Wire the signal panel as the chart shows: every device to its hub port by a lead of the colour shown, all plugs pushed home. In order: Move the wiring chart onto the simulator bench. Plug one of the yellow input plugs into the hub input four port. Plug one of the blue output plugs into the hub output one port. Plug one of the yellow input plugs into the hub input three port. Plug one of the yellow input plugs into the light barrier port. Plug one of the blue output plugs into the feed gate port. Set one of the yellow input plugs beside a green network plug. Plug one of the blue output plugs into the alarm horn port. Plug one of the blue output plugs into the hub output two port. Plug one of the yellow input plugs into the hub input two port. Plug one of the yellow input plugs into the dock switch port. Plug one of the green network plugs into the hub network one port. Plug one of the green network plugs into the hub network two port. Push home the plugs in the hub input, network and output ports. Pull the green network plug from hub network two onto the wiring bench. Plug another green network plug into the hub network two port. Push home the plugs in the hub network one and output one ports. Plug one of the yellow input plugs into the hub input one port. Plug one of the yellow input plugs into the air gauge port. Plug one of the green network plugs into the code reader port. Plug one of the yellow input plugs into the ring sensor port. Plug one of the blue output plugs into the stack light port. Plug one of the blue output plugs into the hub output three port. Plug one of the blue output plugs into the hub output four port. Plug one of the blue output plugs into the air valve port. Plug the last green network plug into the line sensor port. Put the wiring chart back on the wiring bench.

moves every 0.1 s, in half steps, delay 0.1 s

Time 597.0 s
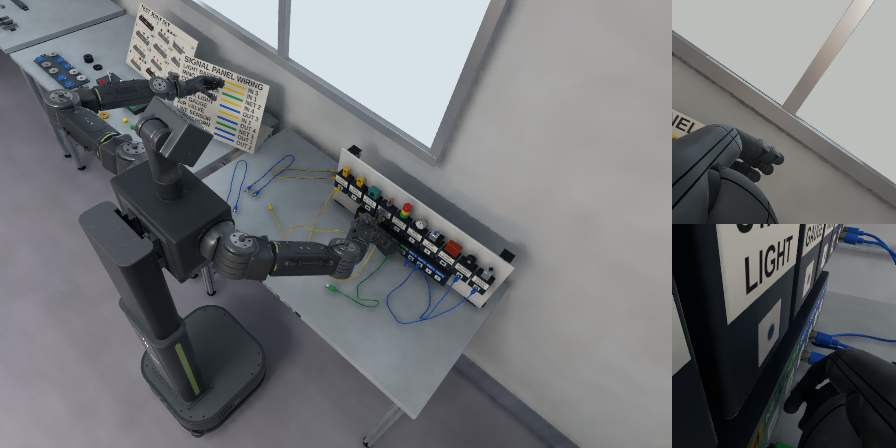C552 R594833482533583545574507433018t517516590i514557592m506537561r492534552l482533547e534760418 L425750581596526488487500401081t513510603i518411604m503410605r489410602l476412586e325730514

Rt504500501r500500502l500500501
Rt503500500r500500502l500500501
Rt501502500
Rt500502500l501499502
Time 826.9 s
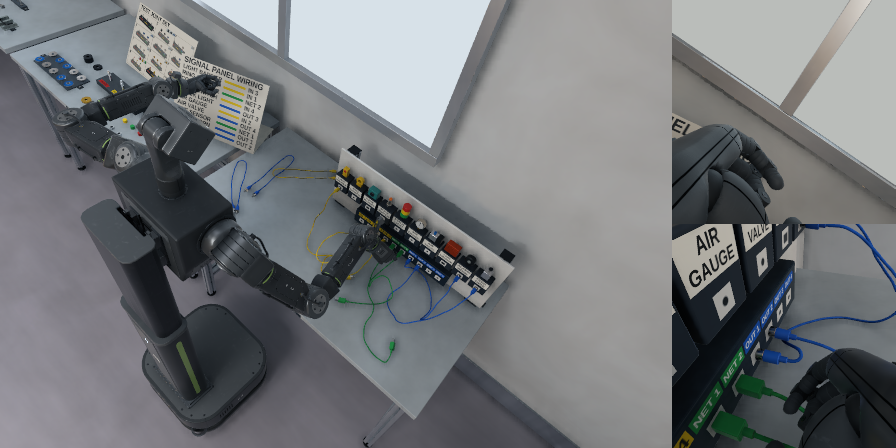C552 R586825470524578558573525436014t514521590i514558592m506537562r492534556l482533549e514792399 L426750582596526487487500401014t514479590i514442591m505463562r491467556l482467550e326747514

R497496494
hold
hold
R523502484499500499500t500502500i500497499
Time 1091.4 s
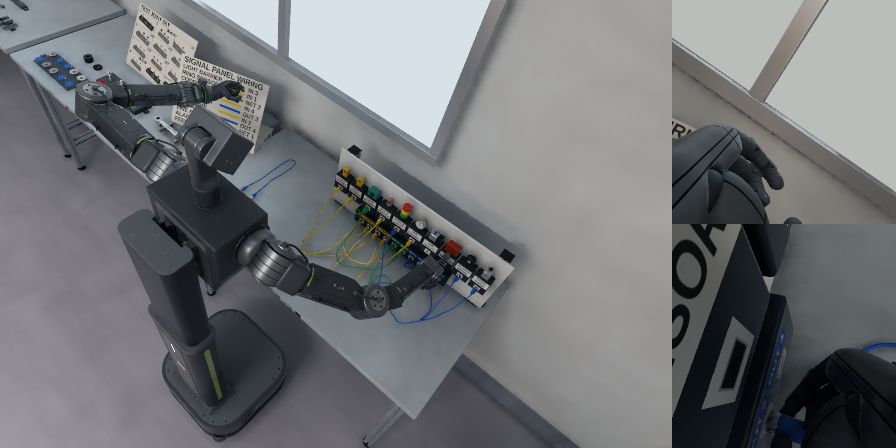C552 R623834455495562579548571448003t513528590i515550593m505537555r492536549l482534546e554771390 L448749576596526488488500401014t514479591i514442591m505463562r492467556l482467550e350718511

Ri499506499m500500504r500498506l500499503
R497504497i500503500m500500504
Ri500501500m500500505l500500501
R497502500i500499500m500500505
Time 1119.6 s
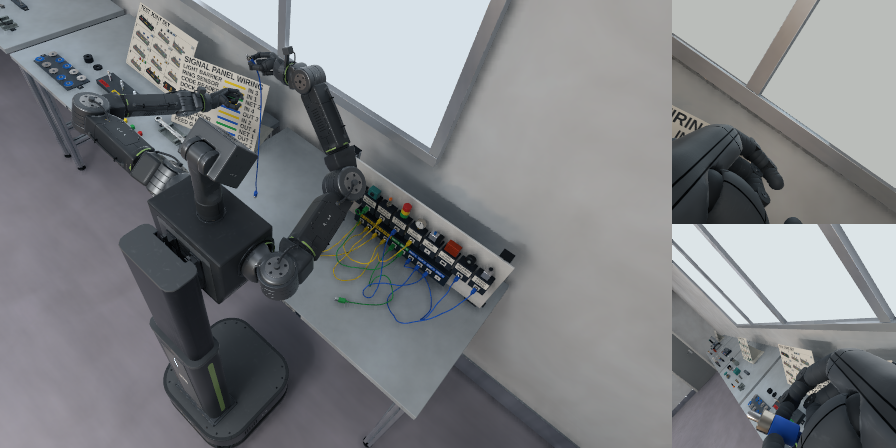C552 R460682525402520502506516599004t517525591i517546593m505538553r492536547l482535543e531717448 L448749566596526490490500401014t514479591i514442591m505463562r492467556l482467550e352718498

hold
hold
hold
hold
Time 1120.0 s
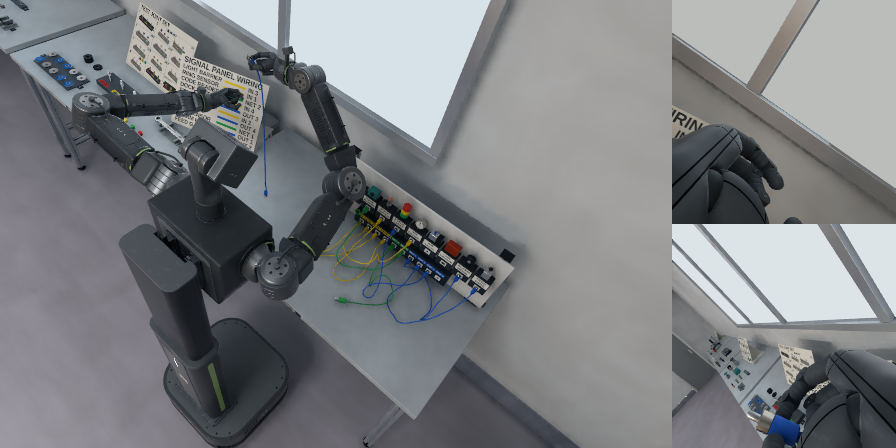C552 R460682525402520502506516599004t517525591i517546593m505538553r492536547l482535543e531717448 L448749566596526490490500401014t514479591i514442591m505463562r492467556l482467550e352718498

hold
hold
hold
hold
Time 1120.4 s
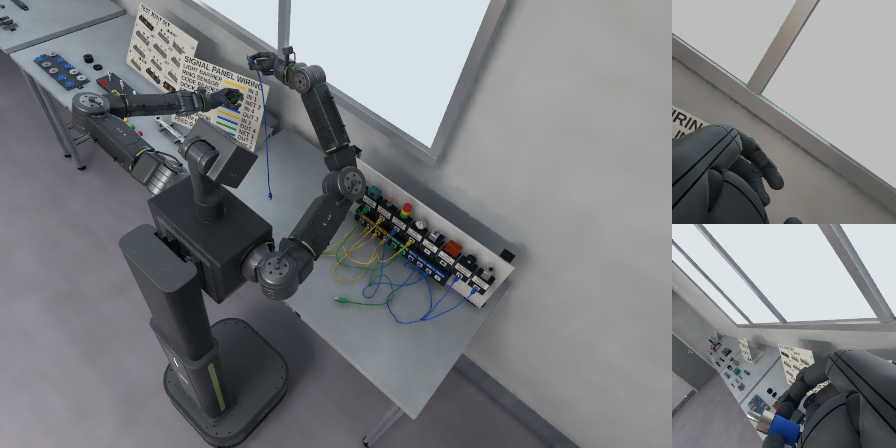C552 R460682525402520502506516599004t517525591i517546593m505538553r492536547l482535543e531717448 L448749566596526490490500401014t514479591i514442591m505463562r492467556l482467550e352718498

hold
hold
hold
hold
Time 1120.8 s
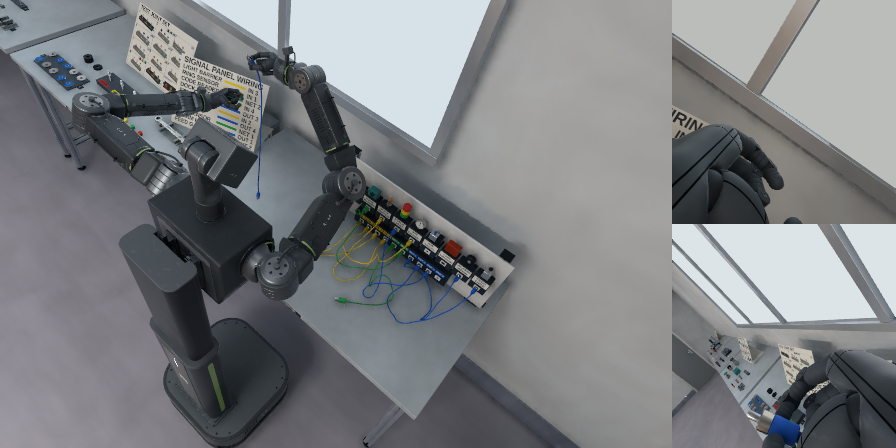C552 R460682525402520502506516599004t517525591i517546593m505538553r492536547l482535543e531717448 L448749566596526490490500401014t514479591i514442591m505463562r492467556l482467550e352718498

hold
hold
hold
hold
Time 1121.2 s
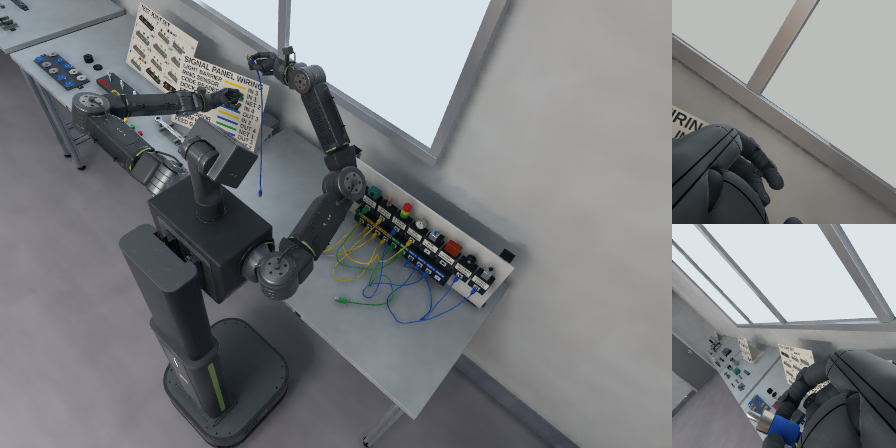C552 R460682525402520502506516599004t517525591i517546593m505538553r492536547l482535543e531717448 L448749566596526490490500401014t514479591i514442591m505463562r492467556l482467550e352718498

hold
hold
hold
hold
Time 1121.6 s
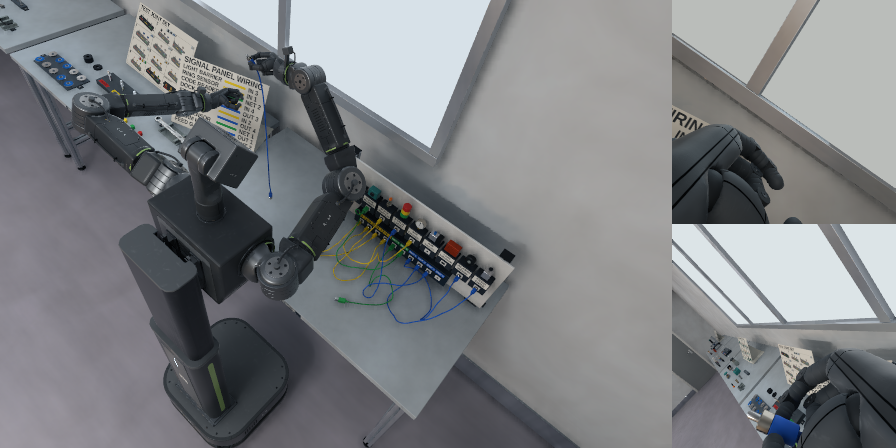C552 R460682525402520502506516599004t517525591i517546593m505538553r492536547l482535543e531717448 L448749566596526490490500401014t514479591i514442591m505463562r492467556l482467550e352718498

hold
hold
hold
hold
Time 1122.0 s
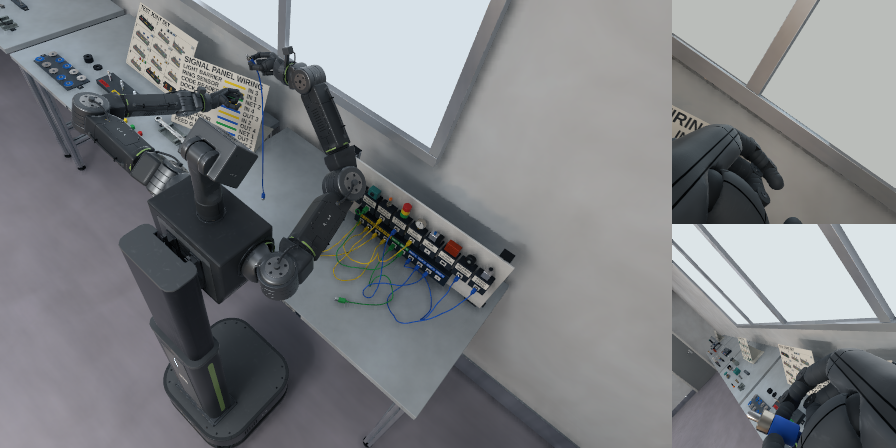C552 R460682525402520502506516599004t517525591i517546593m505538553r492536547l482535543e531717448 L448749566596526490490500401014t514479591i514442591m505463562r492467556l482467550e352718498

hold
hold
hold
hold
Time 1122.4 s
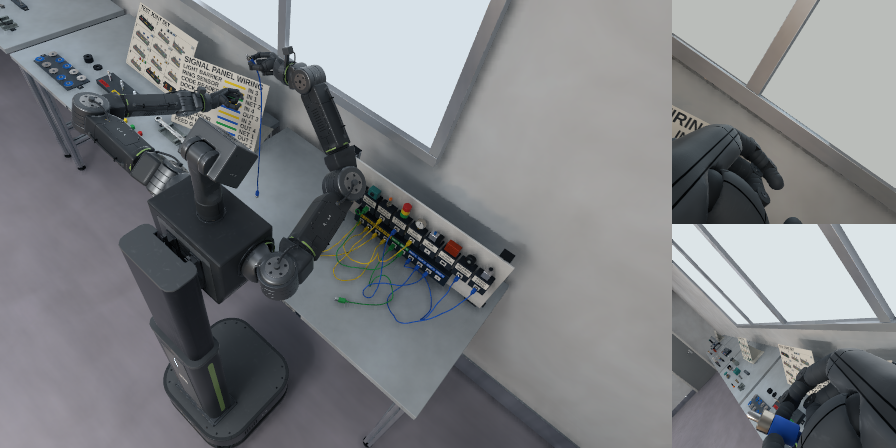C552 R460682525402520502505516599004t517525591i517546593m505538553r492536547l482535543e531717448 L448749566596526490490500401014t514479591i514442591m505463562r492467556l482467550e352718498

hold
hold
hold
hold
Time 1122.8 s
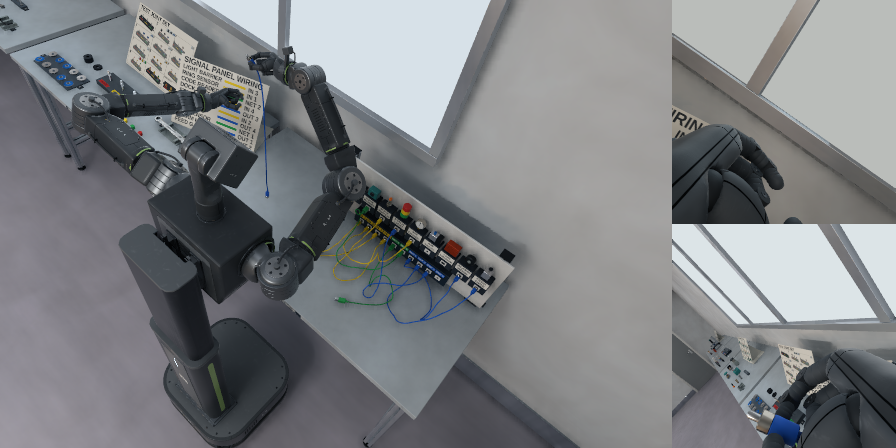C552 R460682525402520502506516599004t517525591i517546593m505538553r492536547l482535543e531717448 L448749566596526490490500401014t514479591i514442591m505463562r492467556l482467550e352718498

hold
hold
hold
hold
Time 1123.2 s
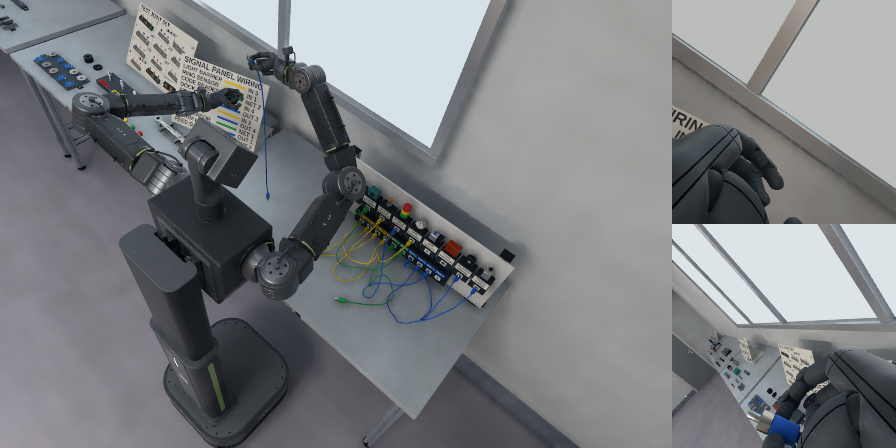C552 R460682525402520502506516599004t517525591i517546593m505538553r492536547l482535543e531717448 L448749566596526490490500401014t514479591i514442591m505463562r492467556l482467550e352718498

hold
hold
hold
hold
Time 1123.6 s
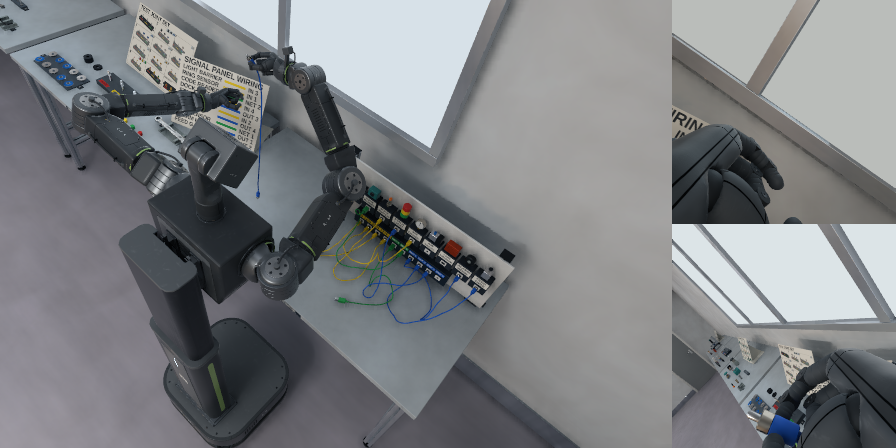C552 R460682525402520502506516599004t517525591i517546593m505538553r492536547l482535543e531717448 L448749566596526490490500401014t514479591i514442591m505463562r492467556l482467550e352718498

hold
hold
hold
hold
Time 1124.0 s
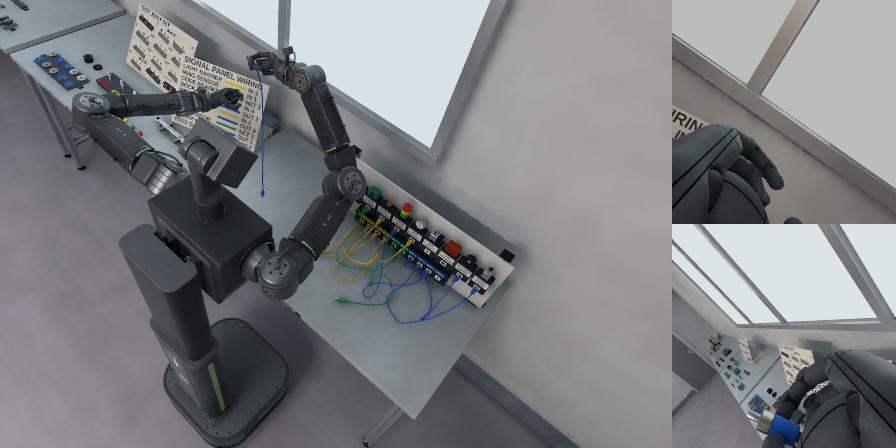C552 R460682525402520502506516599004t517525591i517546593m505538553r492536547l482535543e531717448 L448749566596526490490500401014t514479591i514442591m505463562r492467556l482467550e352718498

hold
hold
hold
hold
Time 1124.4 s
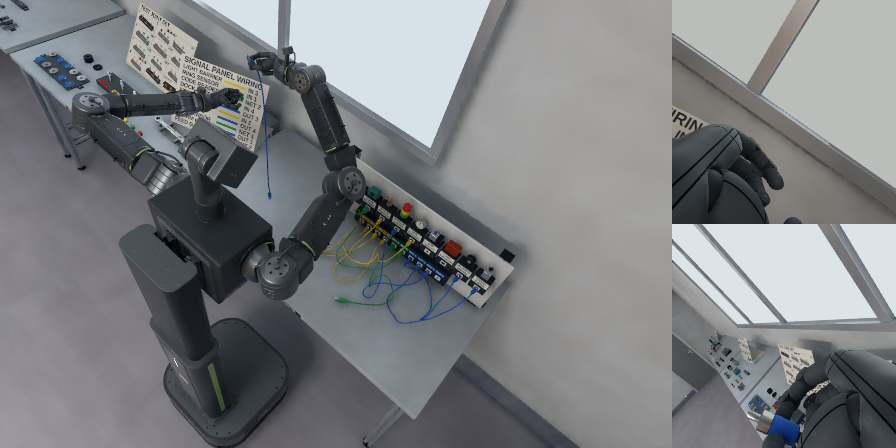C552 R460682525402520502506516599004t517525591i517546593m505538553r492536547l482535543e531717448 L448749566596526490490500401014t514479591i514442591m505463562r492467556l482467550e352718498

hold
hold
hold
hold
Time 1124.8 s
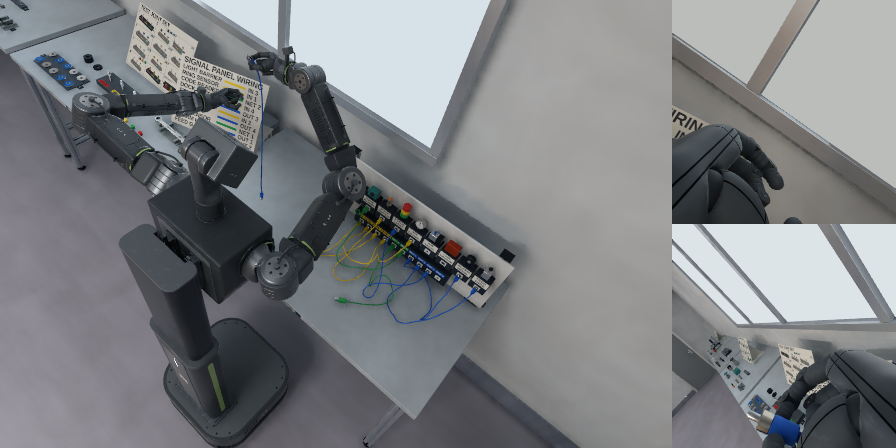C552 R460682525402520502506516599004t517525591i517546593m505538553r492536547l482535543e531717448 L448749566596526490490500401014t514479591i514442591m505463562r492467556l482467550e352718498

hold
hold
hold
hold
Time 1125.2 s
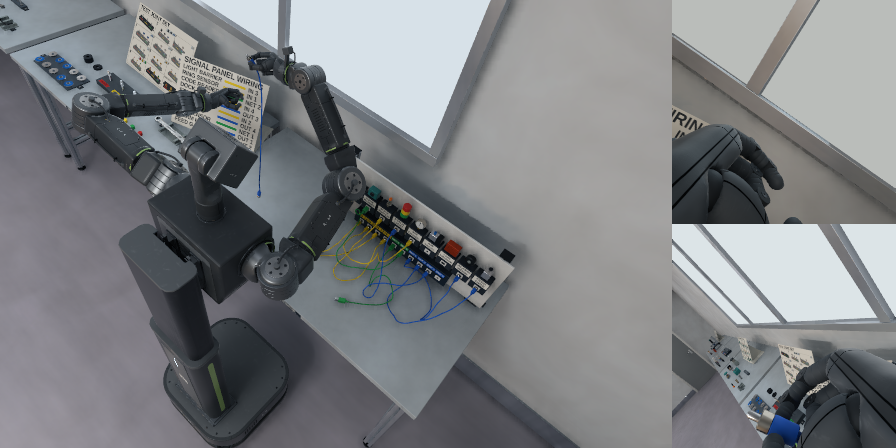C552 R460682525402520502506516599004t517525591i517546593m505538553r492536547l482535543e531717448 L448749566596526490490500401014t514479591i514442591m505463562r492467556l482467550e352718498

hold
hold
hold
hold
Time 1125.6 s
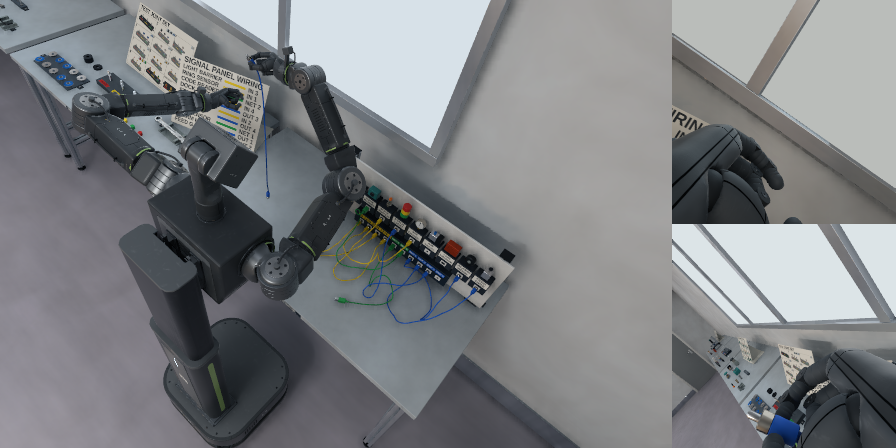C552 R460682525402520502506516599004t517525591i517546593m505538553r492536547l482535543e531717448 L448749566596526490490500401014t514479591i514442591m505463562r492467556l482467550e352718498

hold
hold
hold
hold
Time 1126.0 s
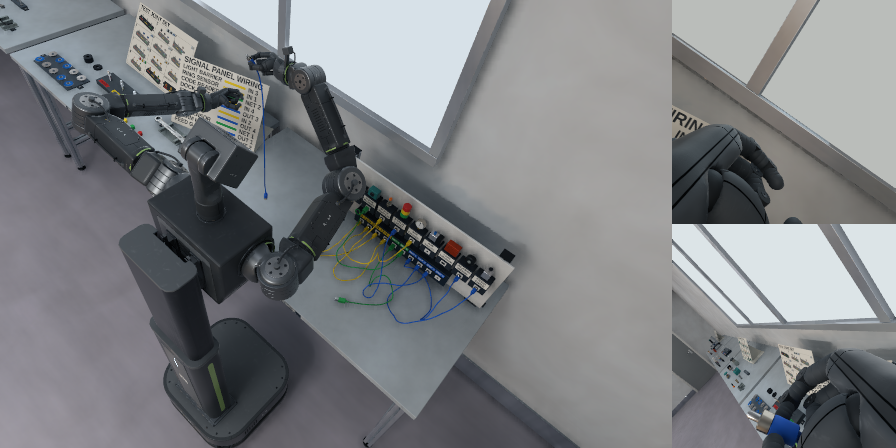C552 R460682525402520502506516599004t517525591i517546593m505538553r492536547l482535543e531717448 L448749566596526490490500401014t514479591i514442591m505463562r492467556l482467550e352718498

hold
hold
hold
hold
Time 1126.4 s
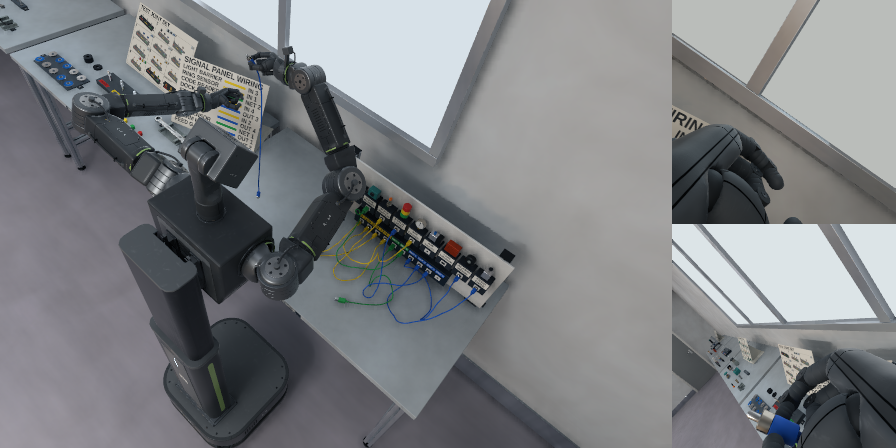C552 R460682525402520502506516599004t517525591i517546593m505538553r492536547l482535543e531717448 L448749566596526490490500401014t514479591i514442591m505463562r492467556l482467550e352718498

hold
R505500469502504499500e527492482
R511504443502506499500e554490461
R517506419502508499500i499493496e572490446
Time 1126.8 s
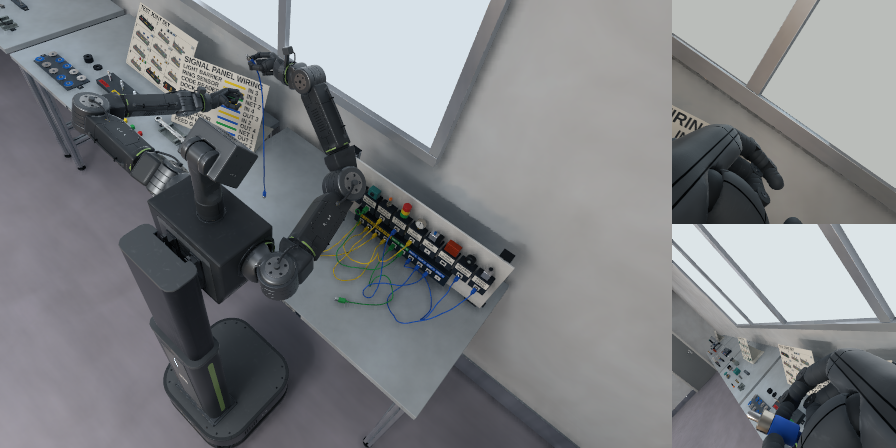C552 R460682525402520503506516599004t517525591i517546593m505538553r492536547l482535543e532717448 L448749566596526490490500401014t514479591i514442591m505463562r492467556l482467550e352718498

R521508408502510499500
R521508405500510497500t501508496i501492496
R521508405500510497500t500509496
R520508406500508497500t500510495i502490494
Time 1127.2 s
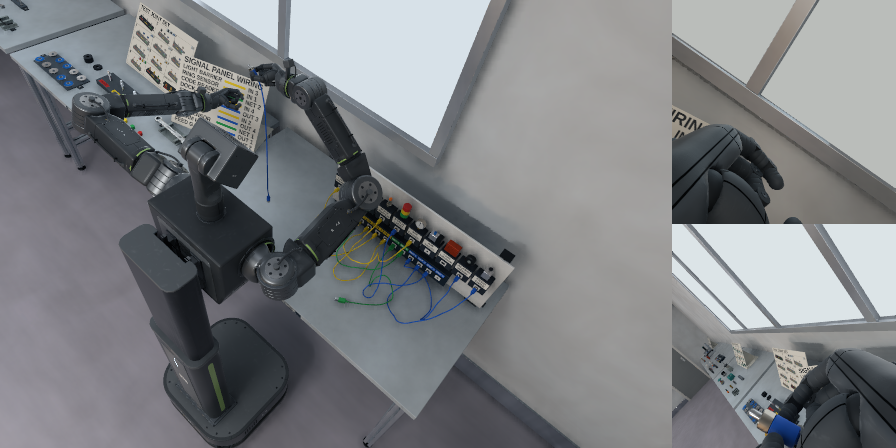C552 R463683513402520508511515598004t517525591i516546593m505538553r492536547l482535543e543716439 L449749566596526490489500401014t514479591i514442591m505463562r492467556l482467550e352718498

R520508406500508497500i500488493e551508446
R520508406500510497500t501511495i501487492e548510445
R521508405500510497500e544506444
R521508405502510496500e543502439
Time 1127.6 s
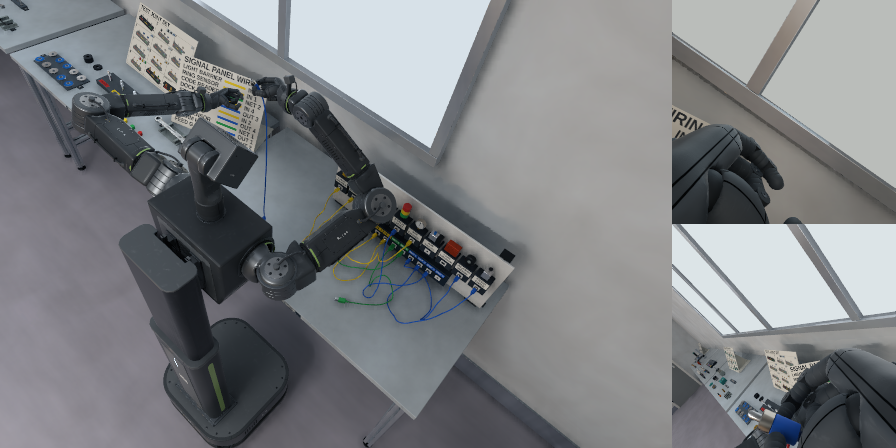C552 R466685499403521514517515597003t516526590i516546593m505538553r492536547l482535543e551716430 L448749566596526490489500401014t514479591i514442591m505463562r492467556l482467550e352718498

R523510407502510496500i502488493e542500435
R527514408502510496500e542502429
R534518410502510496500
R546528413499512493500
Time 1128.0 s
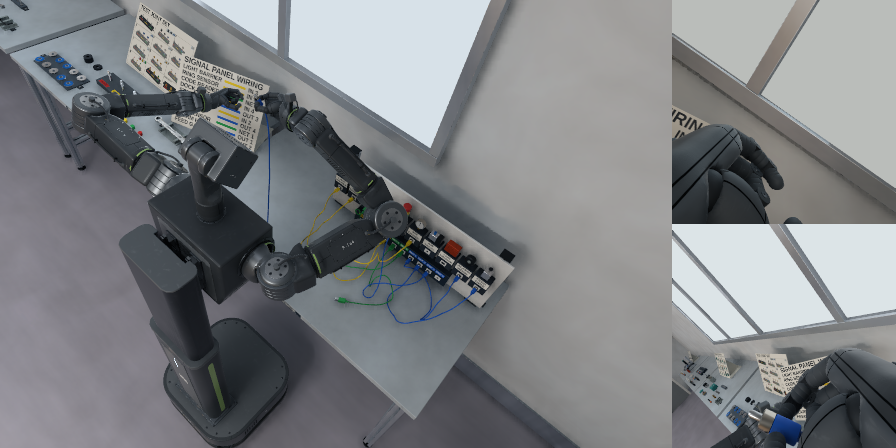C552 R469686486405522520523514596003t516526590i517546593m505538553r492536547l482535543e558716420 L448749566596526490489500401014t514479591i514442591m505463562r492467556l482467550e352718498

R560536414495516488500
R571544417493518485500i501487492
R579550424493518485500
R583554428491518484500
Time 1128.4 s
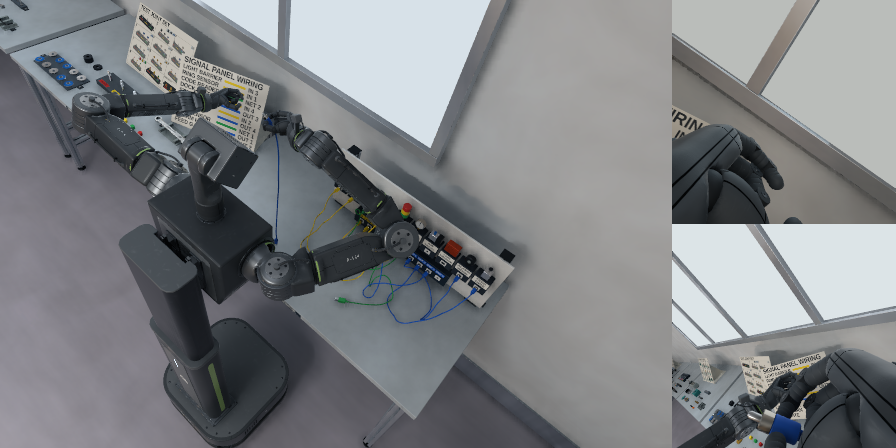C552 R477691474407527527531514594003t516526590i517546593m505538553r492536547l482535543e564718406 L449749566596526490489500401014t514479591i514442591m505463562r492467556l482467550e352718498

R586556431491520484500
R587556433491520484500
R589556431491520484500
R590558433490520482500
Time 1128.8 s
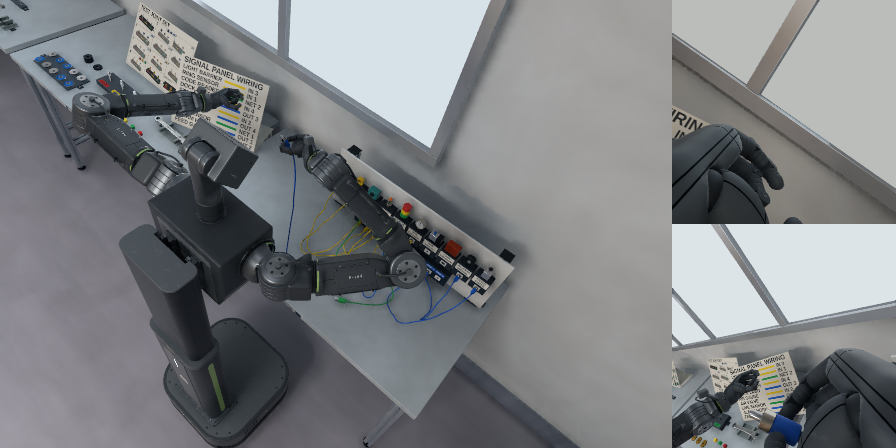C552 R490700464413535535542515590003t516526590i515546593m505538553r492536547l482535543e568723388 L449750566596526490489500401014t514479591i514442591m505463562r492467556l482467550e352718498

R594560437488520484500
R602566441487520482500
R610570444487522482500
R617576446486524483500
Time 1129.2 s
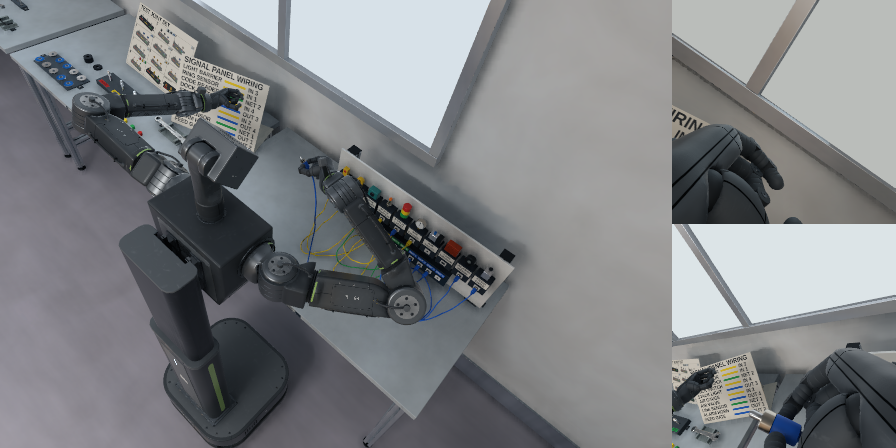C552 R505709455420543542552515584003t516526590i515546593m505538553r492536547l482535543e567729367 L449749566596526490489500401014t514479591i514442591m505463562r492467556l482467550e352718498

R620578449484524482500
R621578451484526482500
R623578452483526483500
R623578452483526483500
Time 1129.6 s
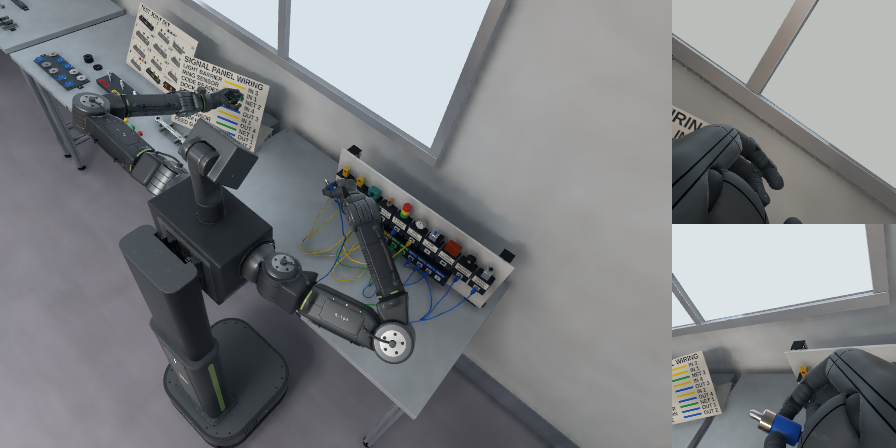C552 R523721448430553548563516576003t516526590i515546593m505538553r492536547l482535543e558729344 L449749566596526490489500401014t514479591i514442591m505463562r492467556l482467550e352718498

R623578452483526483500e436474423
R621580454481526484500e446474444
R621580454483526486500e456480458
R618584456481530493500e467484468
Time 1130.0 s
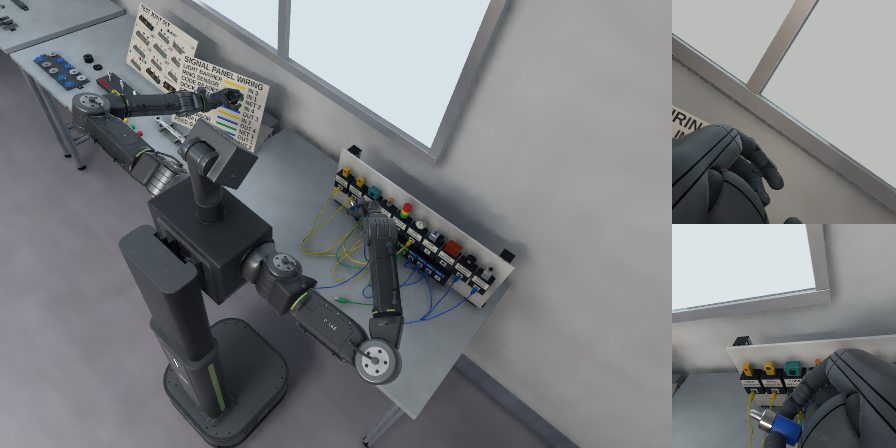C552 R542733441441562551574517565003t516526590i515546593m505538553r492536547l482535543e548725331 L449749566596526490490500401014t514479591i514442591m505463562r492467556l482467550e352719498

R617590458482536500500
R614594460481542506500
R613598463482546510500
R612600464482550513500
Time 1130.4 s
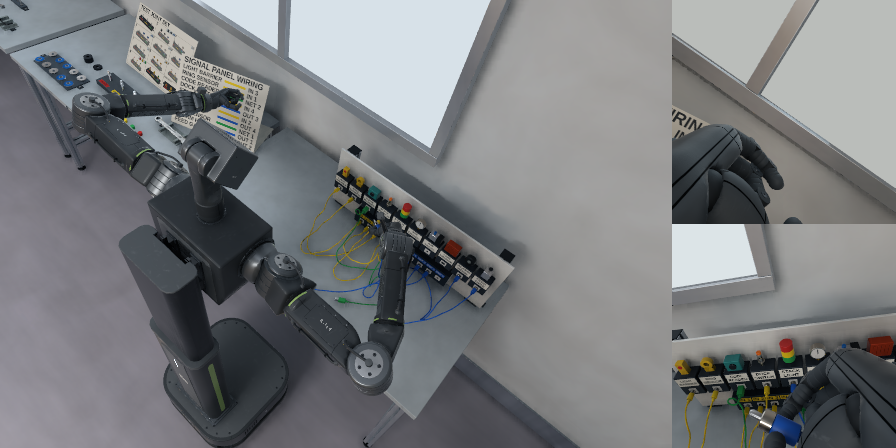C552 R560747435450568554584521550003t516526590i515546593m505538553r492536547l482535543e543723327 L449749566596526490490500401014t514479591i514442591m505463562r492467556l482467550e352719498

R610602466483550514500
R608604465485550516500
R604606468487550516500t501510496
R598612473489550518500
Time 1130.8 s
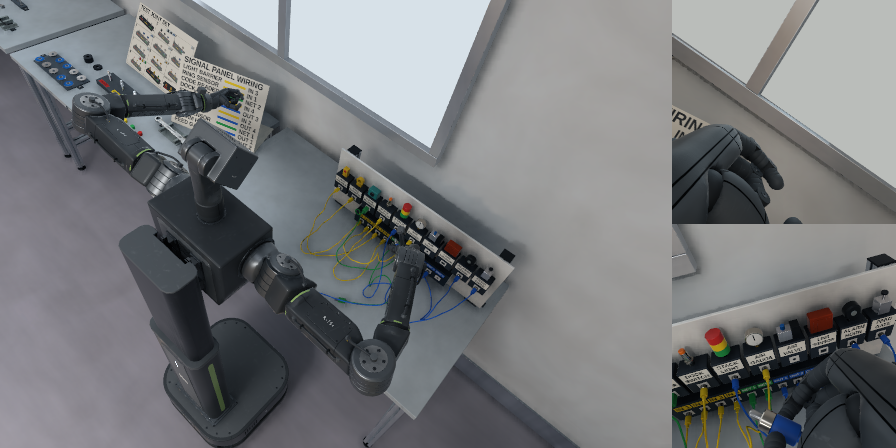C552 R577762430459569560591531526003t516526590i515546593m505538553r492536547l482535543e544722328 L449749566596526490490500401014t514479591i514442591m505463562r492467556l482467550e352719498

R592616478490550519500
R583622484490552519500
R579626485493552519500
R575630489493552519500
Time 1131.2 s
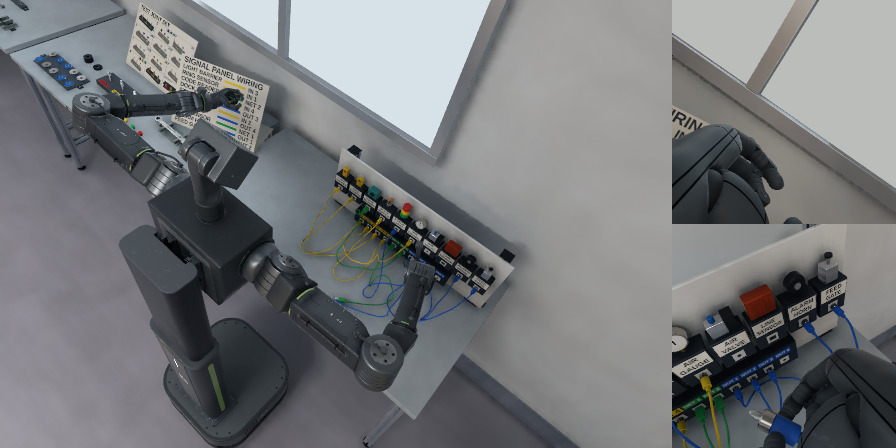C552 R593779426468569565591542501003t517526590i515546593m505538553r492536547l482535543e549726332 L449749566596526490490500401014t514479591i514442591m505463562r492467556l482467550e352719498

R573630493496550520500
R569630501497550521500
R564630510499550520500
R559632523500552521500
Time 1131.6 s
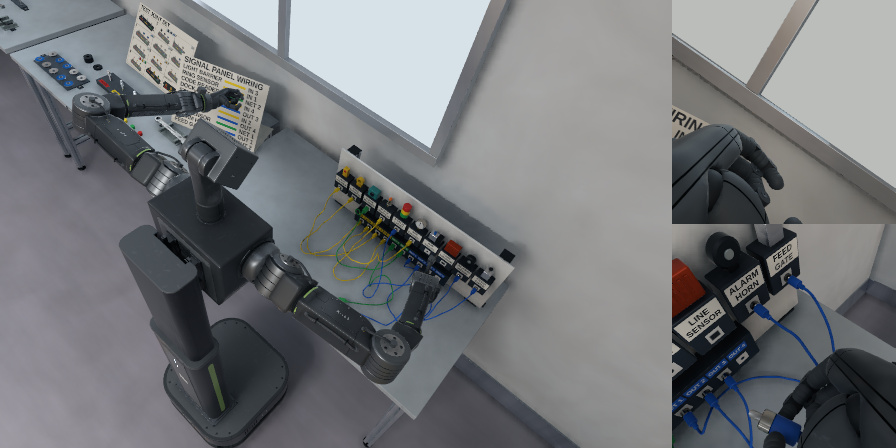C552 R604798425478568570583551477003t517526590i515546593m505538553r492536547l482535543e555735339 L449749566596526490490500401014t514479591i514442591m505463562r492467556l482467550e352719498

R555630537501552520500e533586588
R552628548501552520500e530588599
R550620555503550519500
R545598556503538513500
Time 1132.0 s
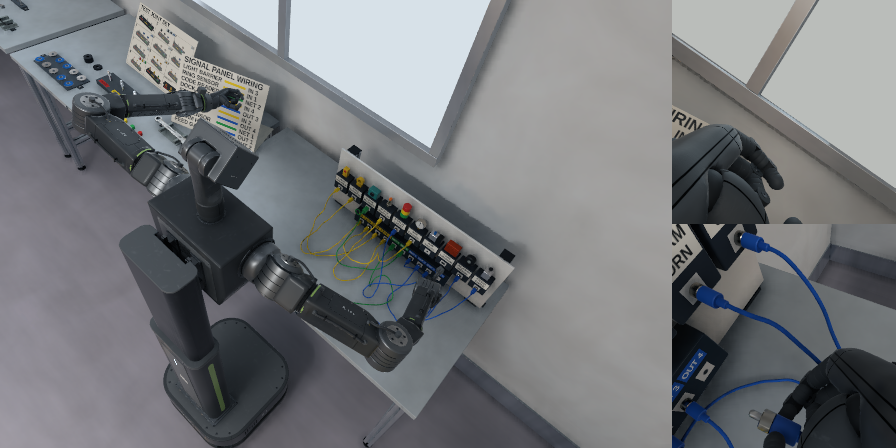C552 R614818429489566575568560458003t517526590i515546593m505538553r492536547l482535543e560747350 L449749566596526490490500401014t514479591i514442591m505463562r492467556l482467550e352718498

R543572556
R540550555t499511495i503487491
R539536554500506500500
R533526548
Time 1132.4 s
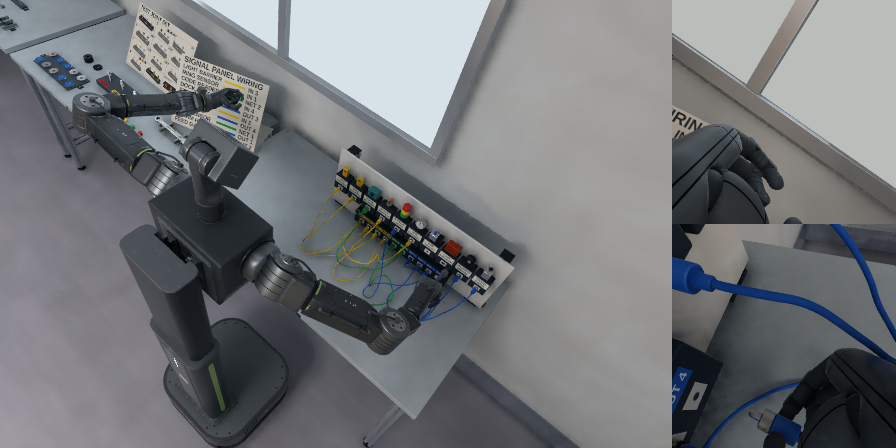C552 R622832436497564577557564449003t516526590i515546593m505538553r492536547l482535543e562758364 L449749566596526490490500401014t514479591i514442591m505463562r492467556l482467550e352718498

R527518540
R516510528
hold
Rt500507497i502490494
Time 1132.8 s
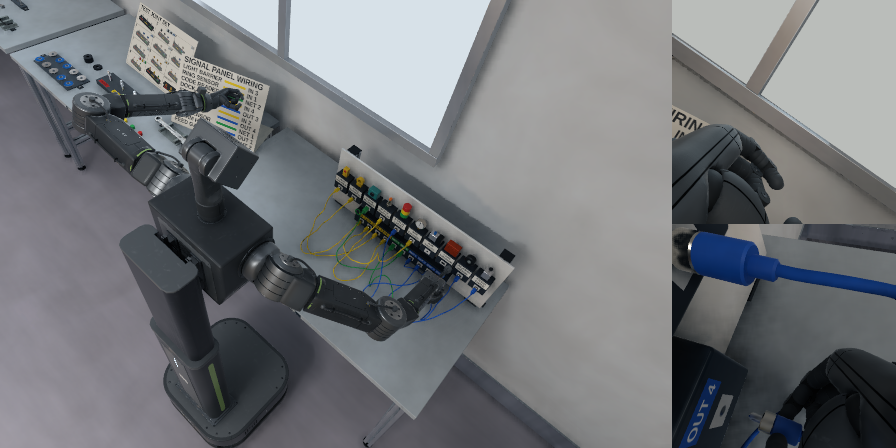C552 R626835442498564576556564448003t515526590i515546593m505538553r492536547l482535543e562762374 L449749566596526490490500401014t514479591i514442591m505463562r492467556l482467550e352718498

Rt500505499i501492496
Rt500505498
Rm500500501
Ri502492495
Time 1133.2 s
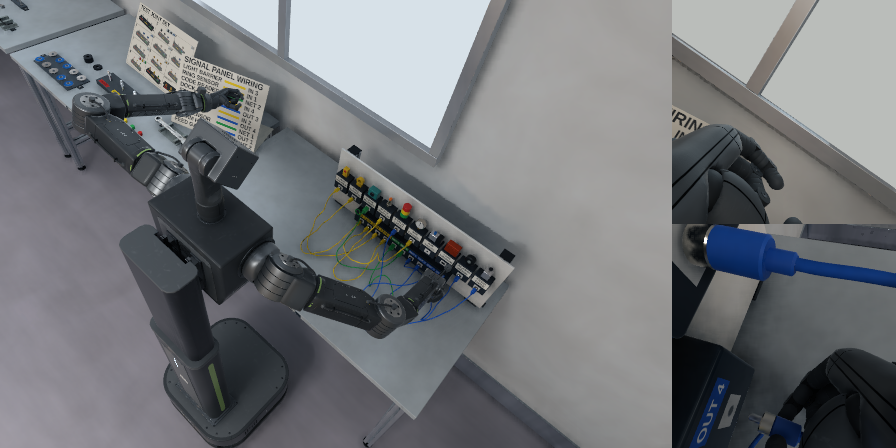C552 R627836443498564576556564448004t515525591i515546593m505538553r492536547l482535543e562763376 L449749566596526490490500401014t514479591i514442591m505463562r492467556l482467550e352718498

hold
hold
R500498500
hold
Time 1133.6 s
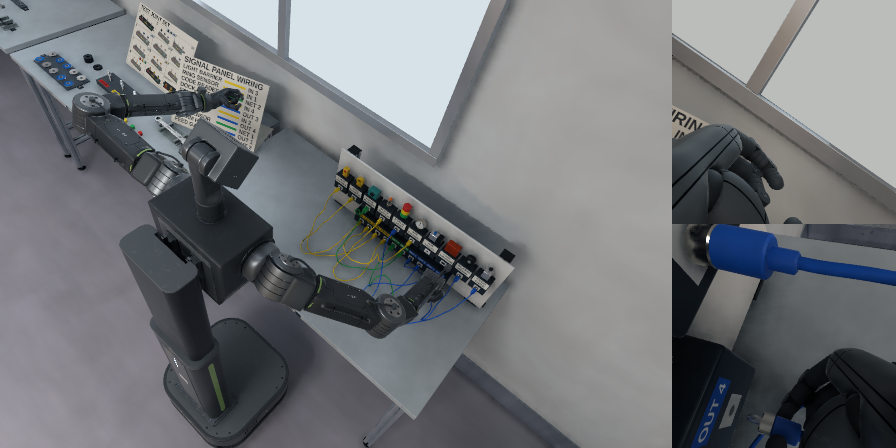C552 R627836443498564576556564448004t515525591i516546593m505538553r492536547l482535543e562763376 L449749566596526490490500401014t514479591i514442591m505463562r492467556l482467550e352718498

hold
hold
R499498498
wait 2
R501498502500502503500
R505498506t502506498l500500501
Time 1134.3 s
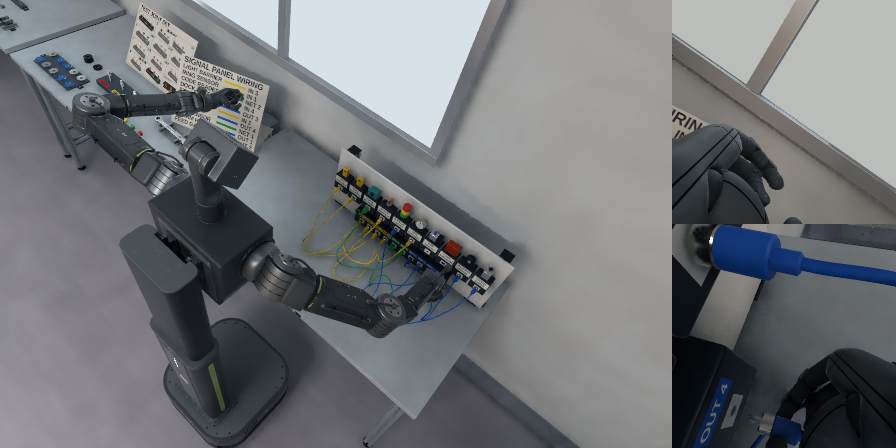C552 R627835444498564576556564448004t514525591i517546593m505538553r492536547l482535543e562763376 L449749566596526490490500401014t514479591i514442591m505463562r492467556l482467550e352718498

R508498509500502503500
R509500511
R509500511
R508500509
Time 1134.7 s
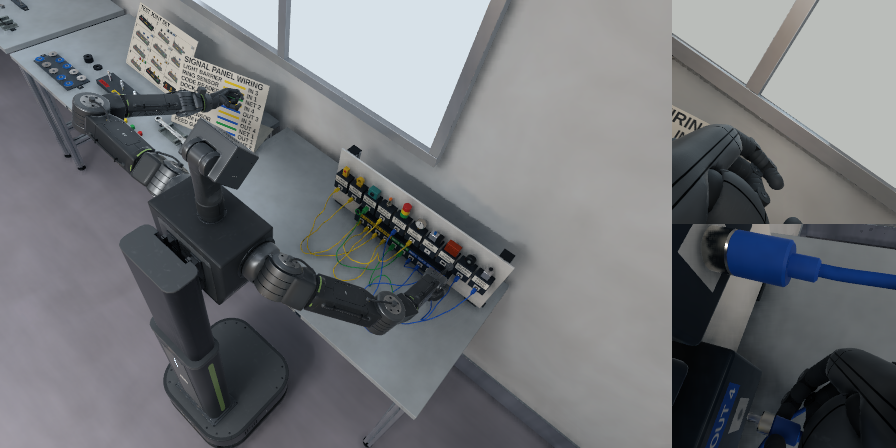C552 R628835445498564576555565447004t515525591i517546593m505538553r492536547l482535543e562763379 L449749566596526490490500401014t514479591i514442591m505463562r492467556l482467550e352718498

hold
hold
Rt502506497i500493496
Rt502507497i500492496
